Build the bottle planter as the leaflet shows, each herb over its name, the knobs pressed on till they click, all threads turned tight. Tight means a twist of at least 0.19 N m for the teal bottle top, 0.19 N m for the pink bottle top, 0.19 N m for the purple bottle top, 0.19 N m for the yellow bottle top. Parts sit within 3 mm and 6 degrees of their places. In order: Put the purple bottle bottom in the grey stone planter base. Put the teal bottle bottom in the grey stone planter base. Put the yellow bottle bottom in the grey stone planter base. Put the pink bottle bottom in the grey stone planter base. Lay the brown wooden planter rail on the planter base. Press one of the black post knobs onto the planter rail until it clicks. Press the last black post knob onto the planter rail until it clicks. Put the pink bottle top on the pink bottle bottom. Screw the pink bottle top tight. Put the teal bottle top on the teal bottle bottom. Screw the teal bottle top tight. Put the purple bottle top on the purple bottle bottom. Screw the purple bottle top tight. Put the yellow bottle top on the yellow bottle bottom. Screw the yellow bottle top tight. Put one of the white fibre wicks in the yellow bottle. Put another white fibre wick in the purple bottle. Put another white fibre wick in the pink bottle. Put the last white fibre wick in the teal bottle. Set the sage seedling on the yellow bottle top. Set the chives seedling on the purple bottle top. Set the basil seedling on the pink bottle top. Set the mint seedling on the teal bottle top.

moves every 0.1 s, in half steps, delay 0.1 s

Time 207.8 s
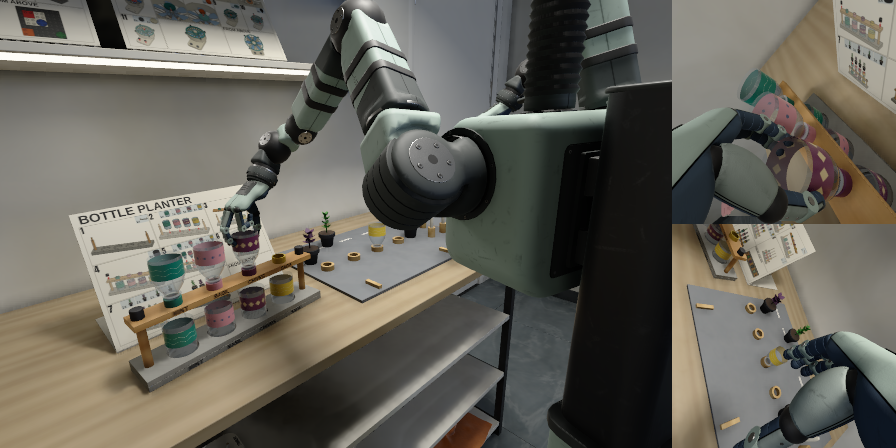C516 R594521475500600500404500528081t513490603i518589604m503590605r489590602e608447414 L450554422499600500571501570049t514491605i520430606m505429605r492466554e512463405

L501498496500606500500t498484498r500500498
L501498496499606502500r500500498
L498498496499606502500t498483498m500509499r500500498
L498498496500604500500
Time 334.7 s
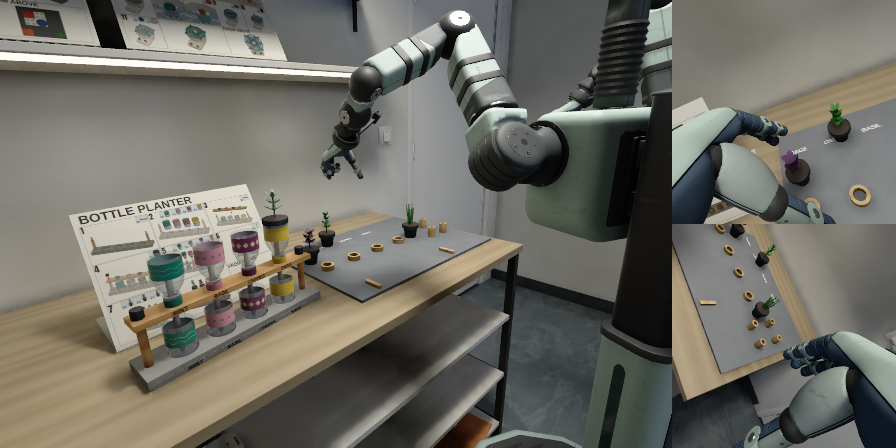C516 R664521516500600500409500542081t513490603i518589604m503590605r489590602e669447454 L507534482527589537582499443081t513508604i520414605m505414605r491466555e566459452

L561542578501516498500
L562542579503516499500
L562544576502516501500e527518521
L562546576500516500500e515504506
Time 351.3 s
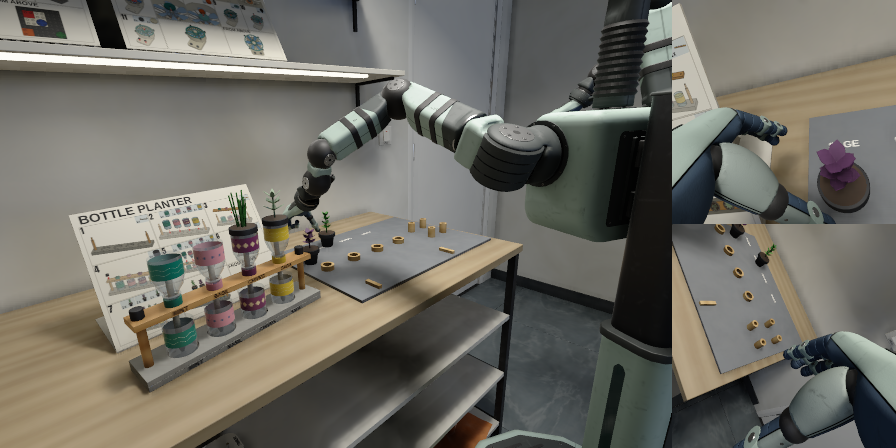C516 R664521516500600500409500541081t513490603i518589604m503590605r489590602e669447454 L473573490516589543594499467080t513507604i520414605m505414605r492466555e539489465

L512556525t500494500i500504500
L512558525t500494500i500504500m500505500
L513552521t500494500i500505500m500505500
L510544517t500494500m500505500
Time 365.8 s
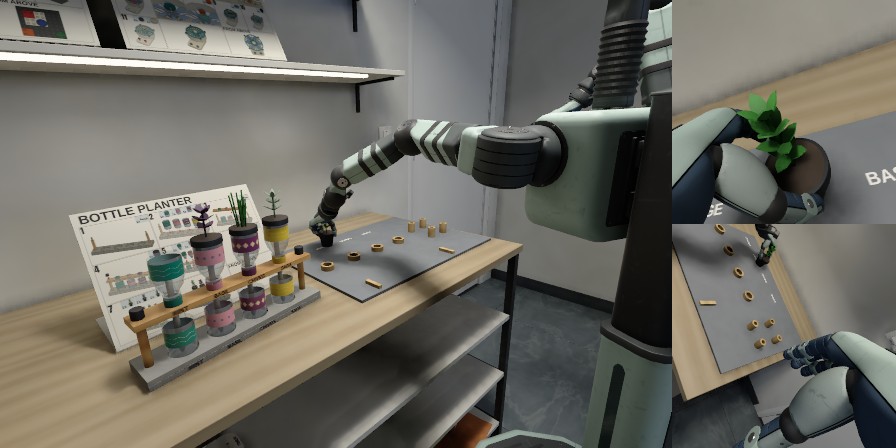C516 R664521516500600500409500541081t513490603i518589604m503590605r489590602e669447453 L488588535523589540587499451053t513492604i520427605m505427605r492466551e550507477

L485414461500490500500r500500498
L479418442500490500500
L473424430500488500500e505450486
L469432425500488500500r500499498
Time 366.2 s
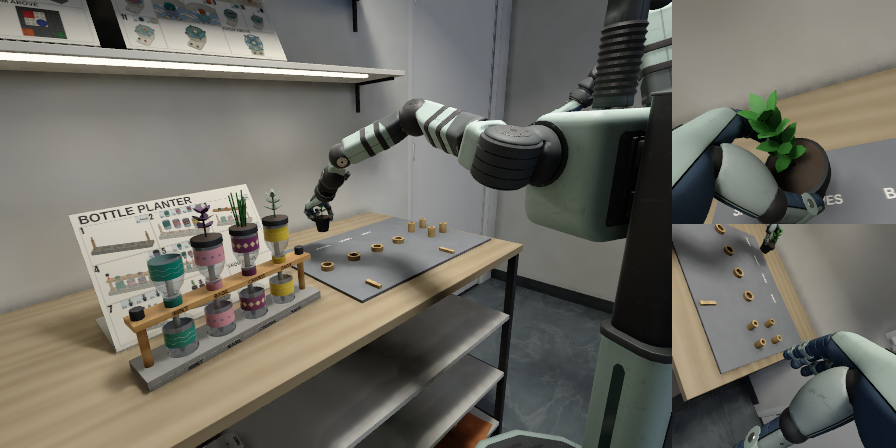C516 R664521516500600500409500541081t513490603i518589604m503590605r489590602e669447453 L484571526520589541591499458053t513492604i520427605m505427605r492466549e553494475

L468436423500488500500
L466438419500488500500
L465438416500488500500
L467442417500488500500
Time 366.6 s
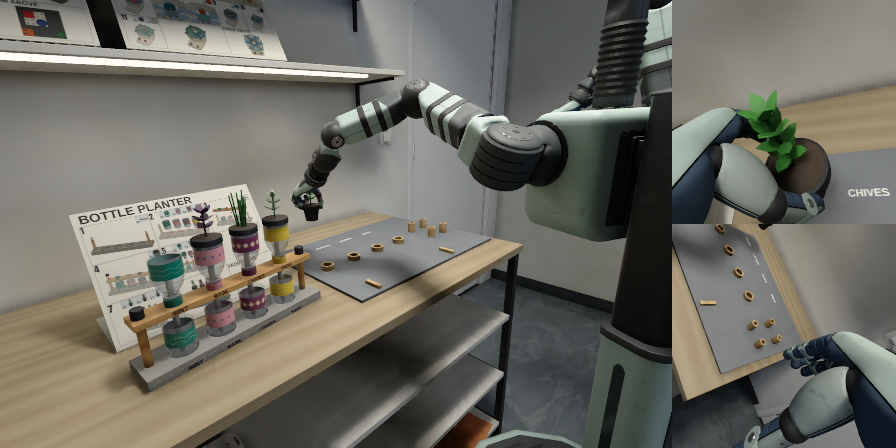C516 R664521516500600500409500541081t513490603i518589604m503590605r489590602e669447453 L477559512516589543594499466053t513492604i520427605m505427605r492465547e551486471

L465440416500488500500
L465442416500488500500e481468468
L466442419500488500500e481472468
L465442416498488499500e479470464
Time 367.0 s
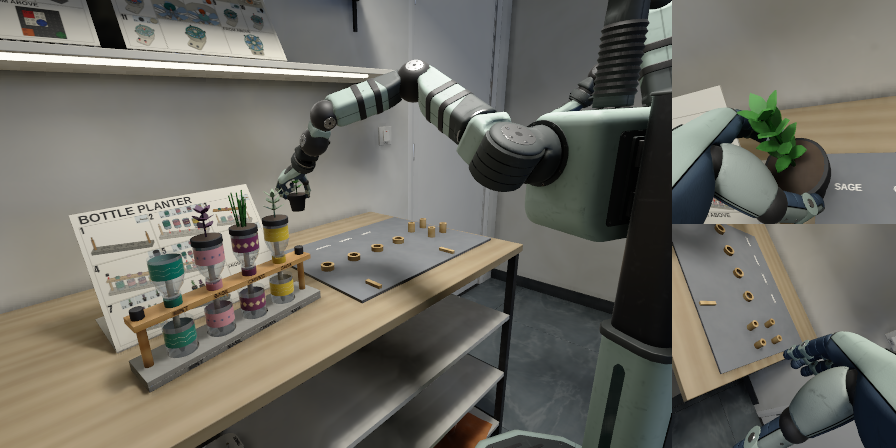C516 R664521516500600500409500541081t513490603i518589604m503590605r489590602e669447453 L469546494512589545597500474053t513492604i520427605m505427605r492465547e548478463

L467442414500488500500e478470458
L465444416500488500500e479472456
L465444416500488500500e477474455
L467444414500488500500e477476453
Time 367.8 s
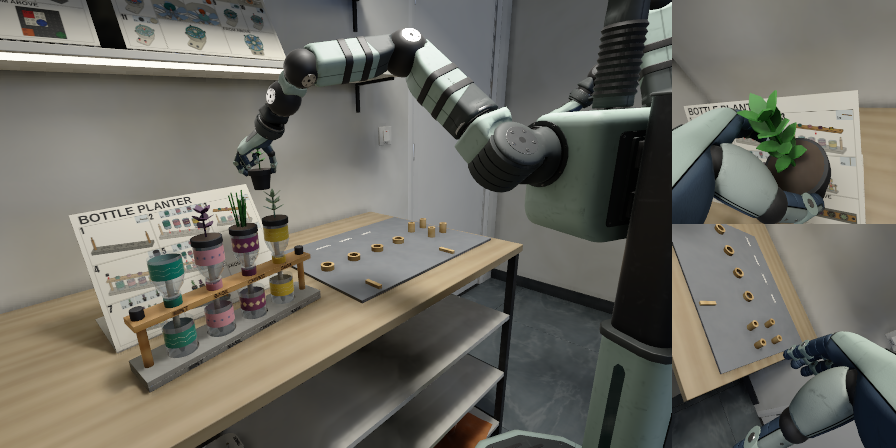C516 R664521516500600500409500541081t513490603i518589604m503590605r489590602e669447454 L452523458504589546600499493053t513492604i520427605m505427605r492465547e538466443

L463452412499488502500
L464454410499488502500
L466458409500486500500
L462464406502486501500
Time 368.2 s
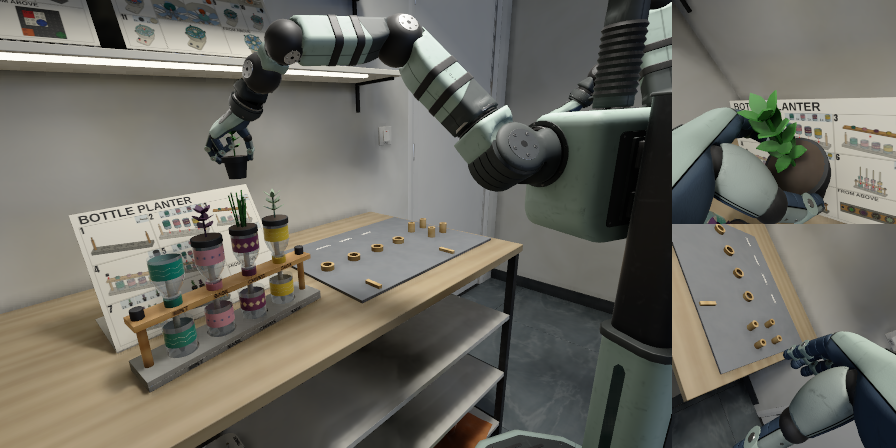C516 R664521516500600500409500541081t513490603i518589604m503590605r489590602e669447454 L444513439500589546600499501053t513492604i520427605m505427605r492465547e532463429

L462470406502488501500
L462480404500488500500
L462490404500488500500
L462506406499488502500
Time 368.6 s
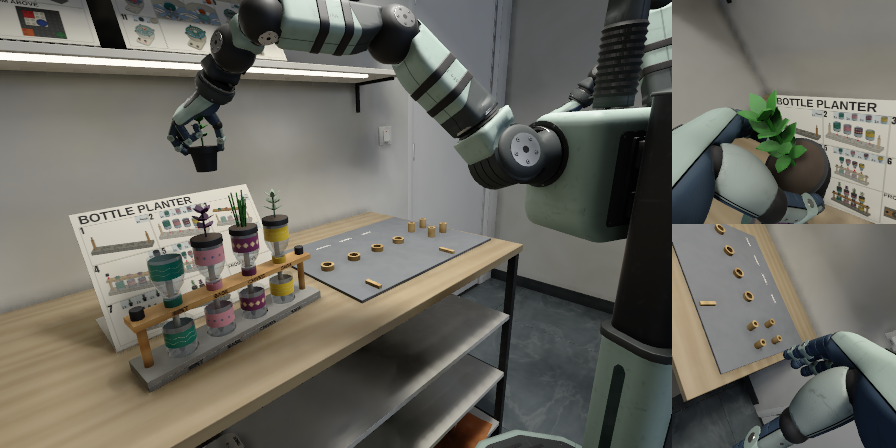C516 R664521516500600500409500541081t513490603i518589604m503590605r489590602e669447454 L435507419496589546599499511053t513492604i520427605m505427605r492465547e526465412

L463526409499488502500t499488499r500499500e464546439
L467548421500488500500e463554455
L473570433500486500500e467548477
L482584452499488502500e469542506
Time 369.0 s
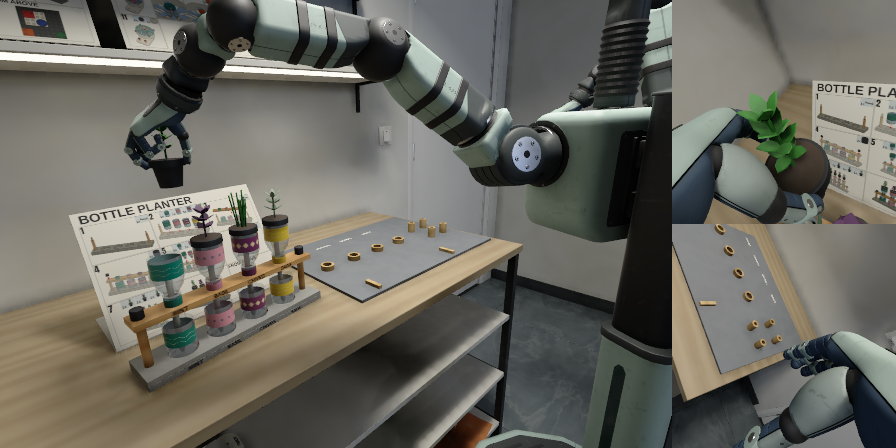C516 R664521515500600500409500541081t513490603i518589604m503590605r489590602e669447454 L426512399492589545598499520053t512492604i520427605m505427605r492464547e519474398

L490590469499488502500e468542526
L496586481500488500500e474536531
L501572488502490501500e484526528
L505550493502494501500t502488500
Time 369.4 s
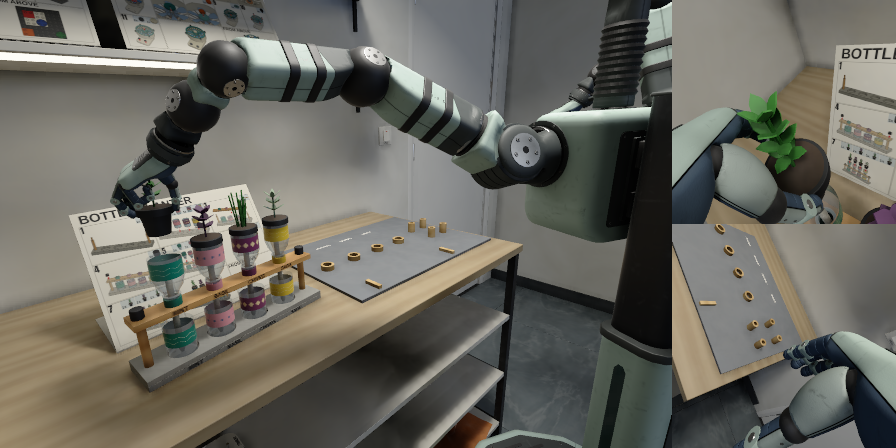C516 R664521516500600500409500542081t513490603i518589604m503590605r489590602e669447454 L422531392488589544596499529053t512492604i520427605m505427605r492464547e513483402

L503522495
hold
hold
hold
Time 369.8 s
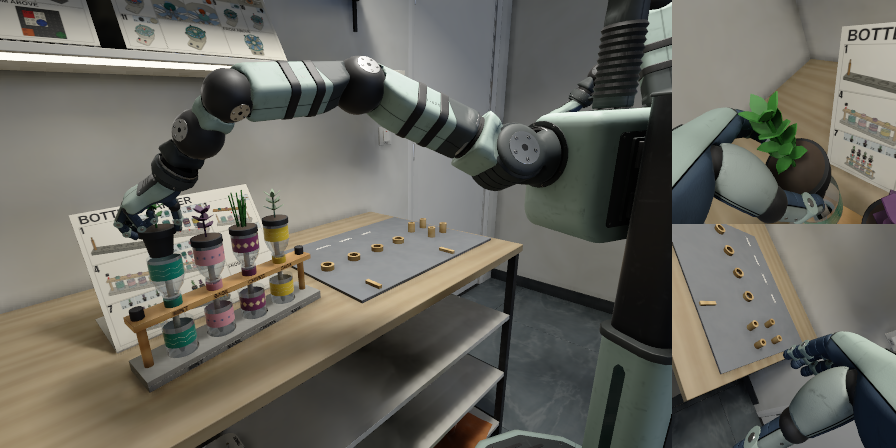C516 R664521515500600500409500542081t513490603i518589604m503590605r489590602e669447454 L422538391486589544595499532053t513492605i520427605m505427605r492464547e512485404

hold
L503498499
L503502499
L504506501
L504510501
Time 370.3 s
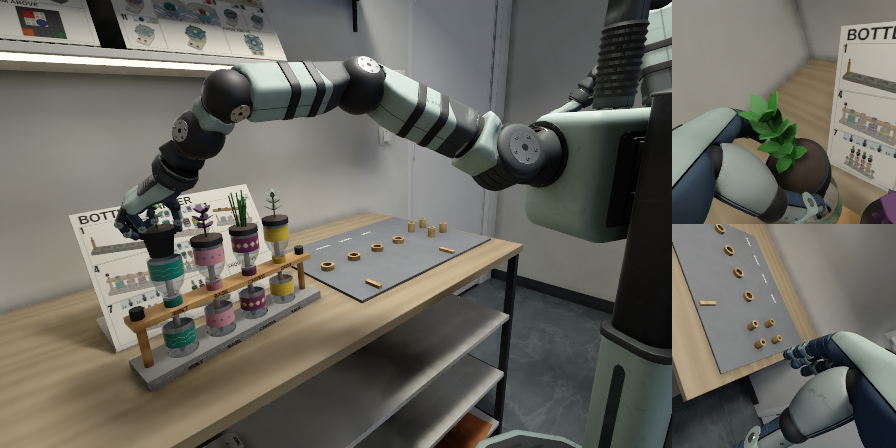C516 R664521516500600500409500541081t513490603i518589604m503590605r489590602e669447454 L422539391486589544595499531053t513492605i520427605m505427605r492464547e511485405

L503508499
L501508498
L501508498
L504508498
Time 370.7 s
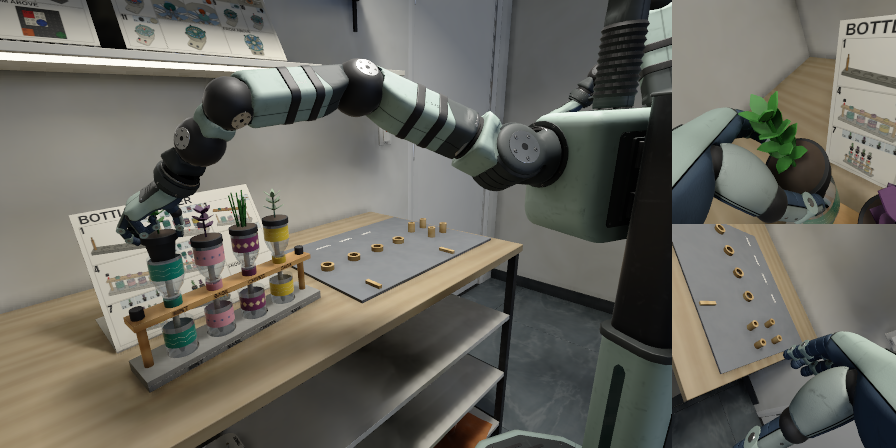C516 R664521516500600500409500541081t513490603i518589604m503590605r489590602e669447454 L422541391486589544595499531053t513492605i520427605m505427605r492464547e511486405

L504508498
L503508499t500488499m500507500
L503510499
L504510498
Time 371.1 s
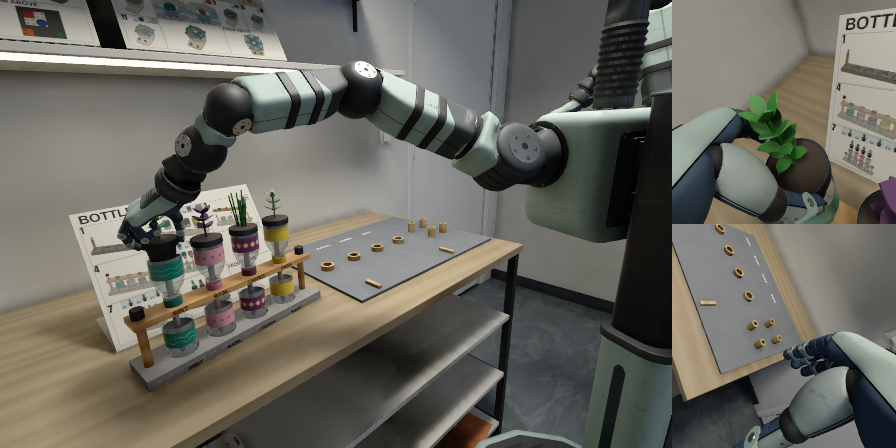C516 R664521516500600500409500541081t513490603i518589604m503590605r489590602e669447454 L422544391486589544595499531053t513492605i520427605m505427605r492464547e511486405

L504508498
L504508498
L503508499
L503508499
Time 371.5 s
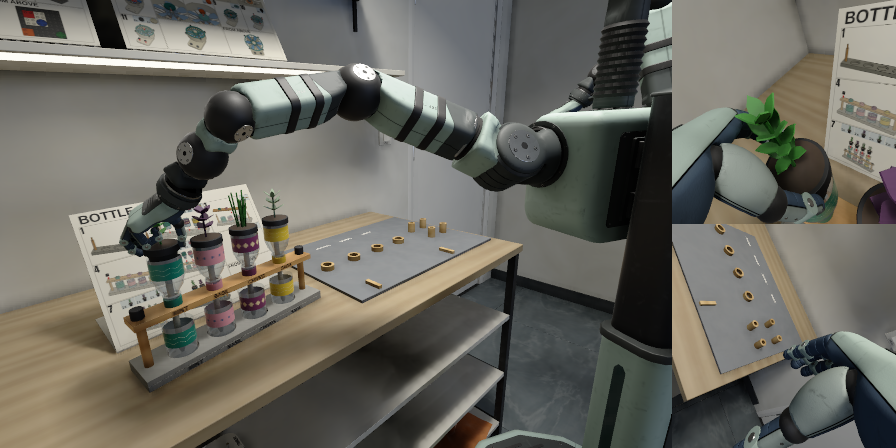C516 R664521516500600500409500541081t513490603i518589604m503590605r489590602e669447454 L422546391486589544595499531053t513492605i520427605m505427606r492464547e510487406

L503510499
L504510498
L504508498
L504504498
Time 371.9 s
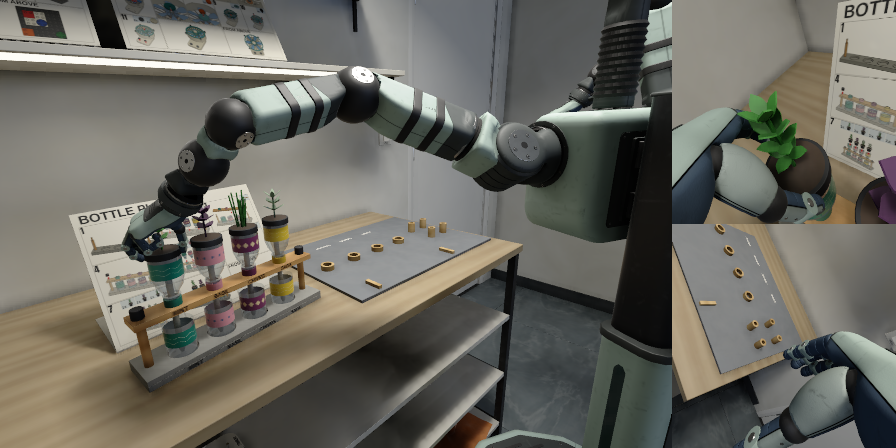C516 R664521516500600500409500541081t513490603i518589604m503590605r489590602e669447454 L422548391486589544595499531053t513492605i520427605m505427606r492464547e510488406

L503498499
hold
L501498498
hold
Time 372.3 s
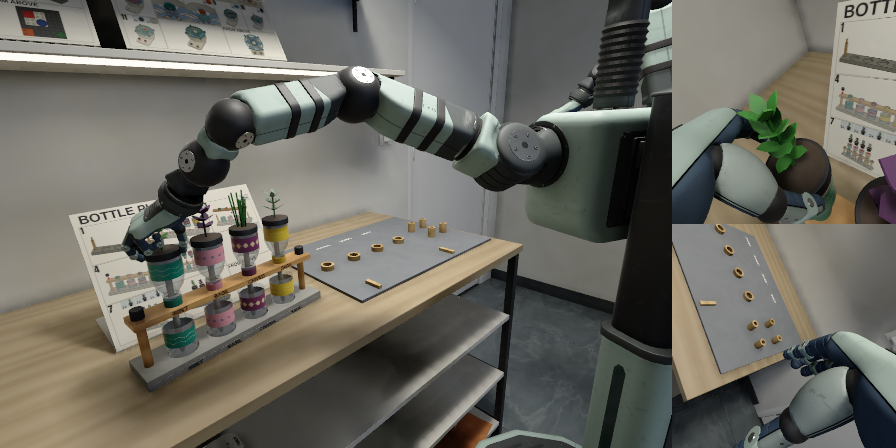C516 R664521516500600500409500542081t513490603i518589604m503590605r489590602e669447454 L422548391486589544595499531053t513492605i520427605m506427606r492464547e510488406

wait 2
Lt499489499m500506499
Lt500495500i500502500m500503500
L503496499t500501500i500499500m500499500
hold
Li500499500m500499500
L504494498t500501500i500499500m500499500
L508478488t500502500i500498500m500498500
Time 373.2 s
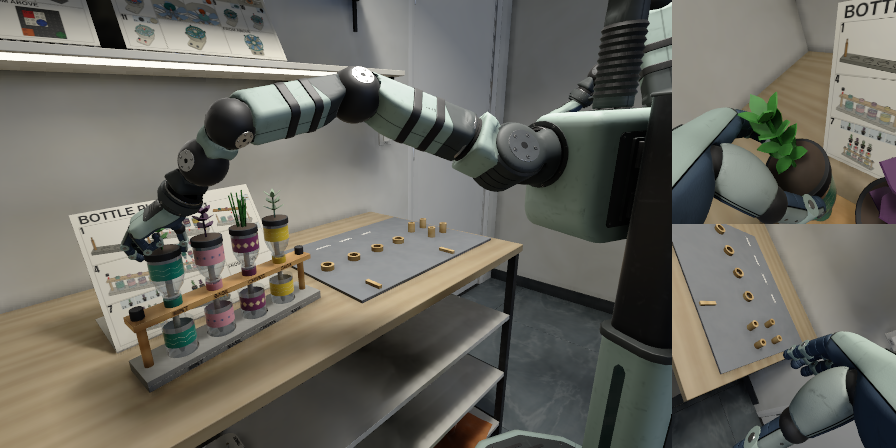C516 R664521516500600500409500541081t513490603i518589604m503590605r489590602e669447454 L422548391486589544595499531056t513494605i520426605m506425606r492464547e510488406

L509462480t500506500i500495500m500495500r500501501
L510452475t500508500i500493500m500494500r500501504
L510450475i500495500r500501504
L510450475r500501505
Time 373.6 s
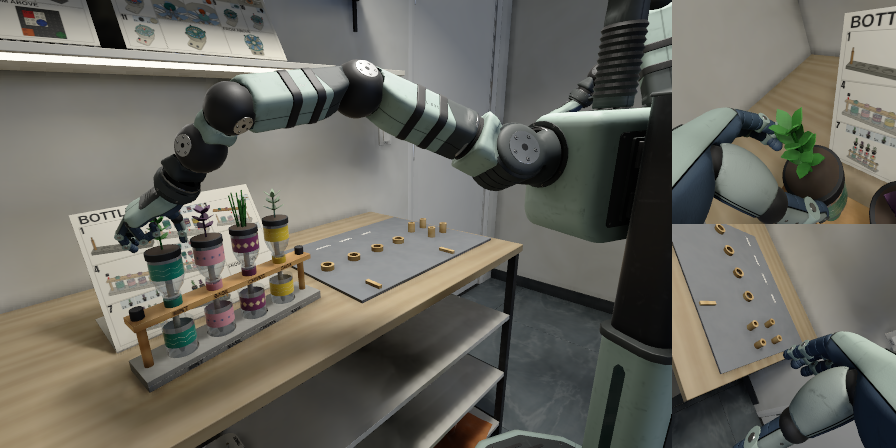C516 R664521516500600500409500541081t513490603i518589604m503590605r489590602e669447454 L423542388486589544595499531066t513500605i520421606m506421606r492465549e511486403

L510454478r500501504
L507470486r500501504
hold
hold
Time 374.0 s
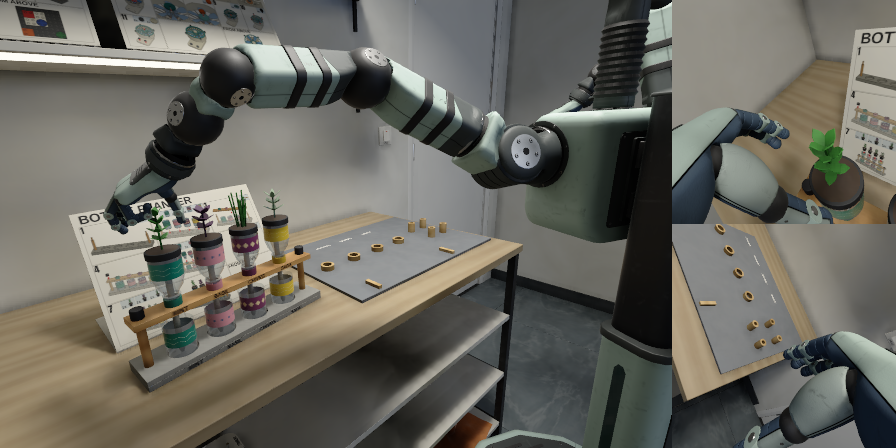C516 R664521515500600500409500541081t513490603i518589604m503590605r489590602e669447454 L425533384486589544595499531072t513503605i520419605m506419606r492466554e513483399

hold
L526484491489500498500
L550468483482500495500
L568458486476500493500
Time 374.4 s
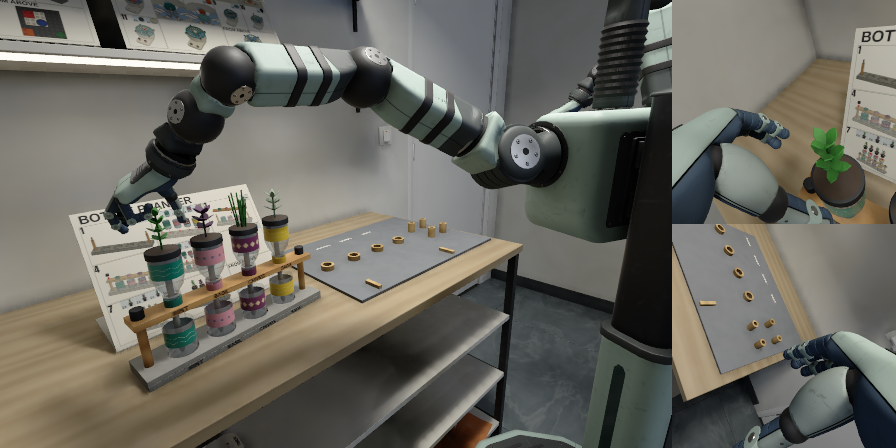C516 R663521515500600500409500541081t513490603i518589604m503590605r489590602e669447454 L426532383487590542595499532072t513503605i520419605m506419606r492466555e514481401

L576456489472500491500
L580456496471500490500
L579460508471500490500
L572468522472500491500e533480586
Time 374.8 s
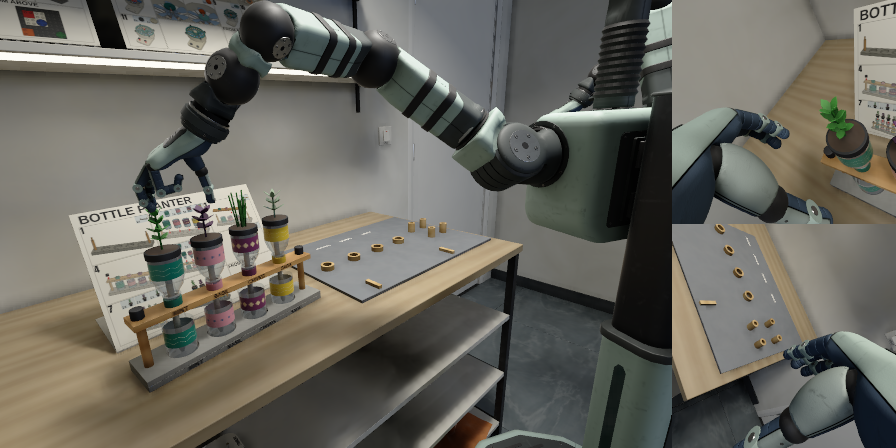C516 R664521516500600500409500542081t513490603i518589604m503590605r489590602e669447454 L444522380493598520595500532072t513503605i520419605m506419606r492466555e521472420

L562474533475500490500e538484582
L546482539481500492500e536490568
L531490536485500494500e528500558
L515496520491500496500
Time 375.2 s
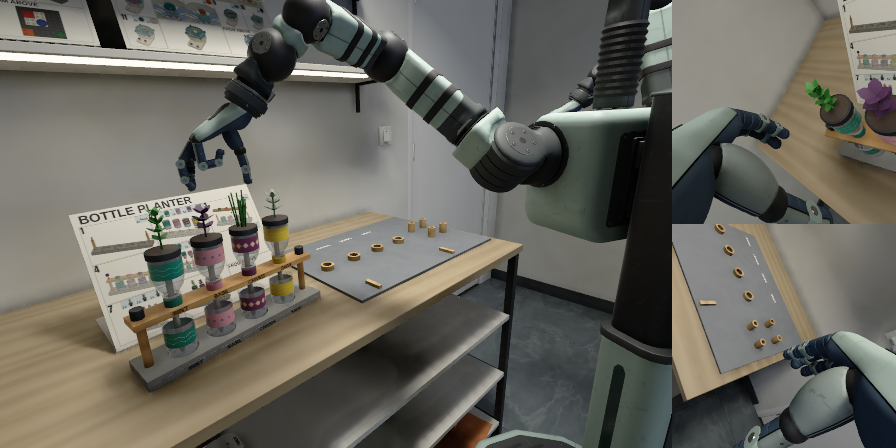C516 R664521516500600500409500542081t513490603i518589604m503590605r489590602e669447454 L455518386498600505595501532072t513503605i520419605m506419606r492466555e527470433

hold
hold
L502500497
hold
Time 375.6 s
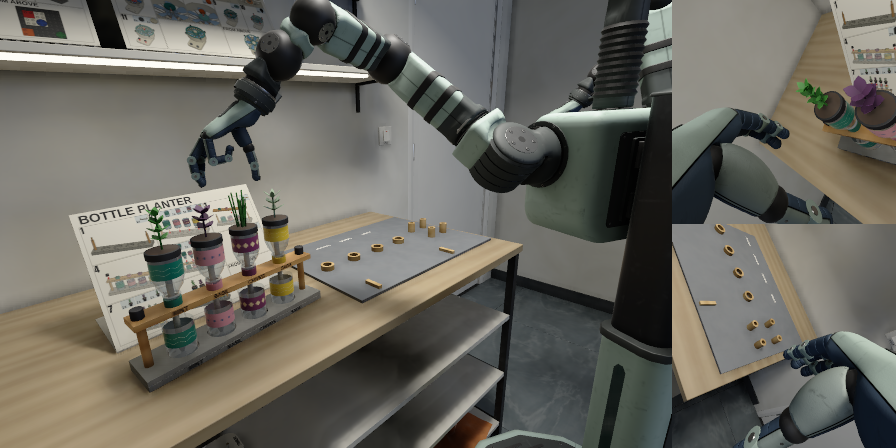C516 R663521516500600500409500541081t513490603i518589604m503590605r489590602e669447453 L456518389500600501595500532072t513503605i520419605m506419606r492466555e529470437

hold
hold
hold
hold
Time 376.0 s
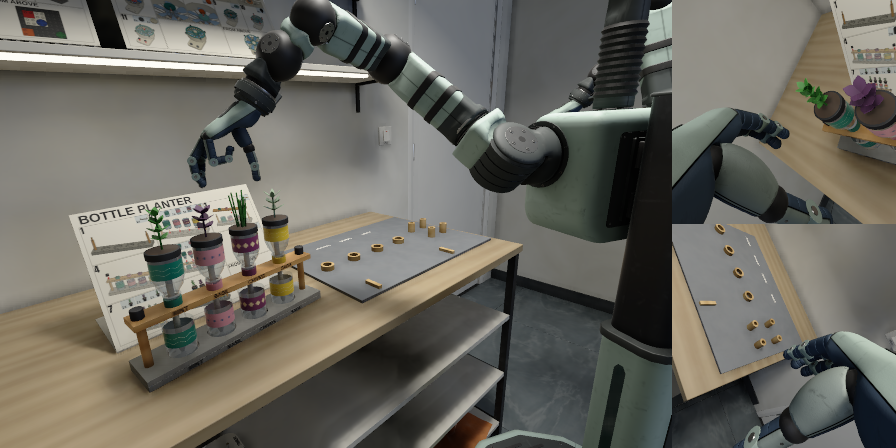C516 R664521516500600500409500542081t513490603i518589604m503590605r489590602e669447454 L456518389500600501595500532072t513503605i520419605m506419606r492466555e529470437

hold
hold
hold
hold
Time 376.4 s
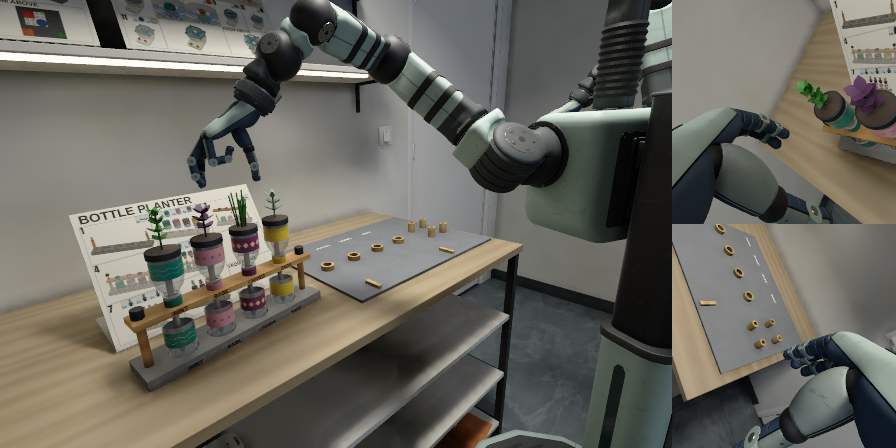C516 R664521516500600500409500541081t513490603i518589604m503590605r489590602e669447454 L456518389500600501595500532072t513503605i520419605m506419606r492466555e529470437

hold
hold
hold
hold
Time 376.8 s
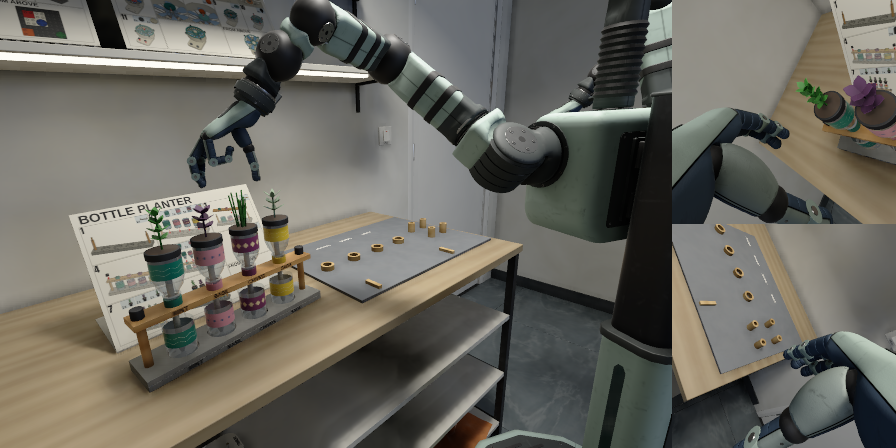C516 R664521516500600500409500541081t513490603i518589604m503590605r489590602e669447454 L456518389500600501595500532072t513503605i520419605m506419606r492466555e529470437

done
